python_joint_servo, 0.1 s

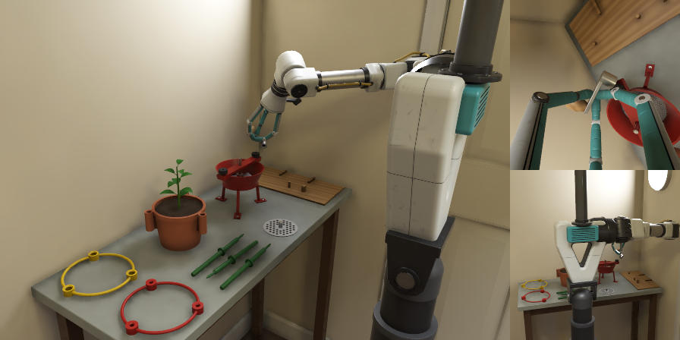R joints 70 72 -77 115 53 -72 -69, 632 -438 1026, 50 -15 -85, -36 86 -36, 1, tips 0 -10 198, 5 3 198, -3 4 199. Torso joints 430. Base. Camera -114 751 1488, 49 -78 -38, -84 -54 2
arm.servo_j([1.213, 1.264, -1.343, 2.009, 0.924, -1.249, -1.210])
arm.gripper.move(0.001)
arm.move_thumb(0.000, -0.010, 0.198)
arm.move_index(0.005, 0.003, 0.198)
arm.move_middle(-0.003, 0.004, 0.199)
torso.move(0.430)
base.move(0.000, 0.000, 0.000)

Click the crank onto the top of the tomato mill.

arm.servo_j([1.105, 1.292, -1.405, 2.129, 0.478, -1.116, -1.157])
arm.gripper.move(0.025)
arm.move_thumb(0.000, 0.011, 0.190)
arm.move_index(-0.018, -0.010, 0.186)
arm.move_middle(0.021, -0.012, 0.185)
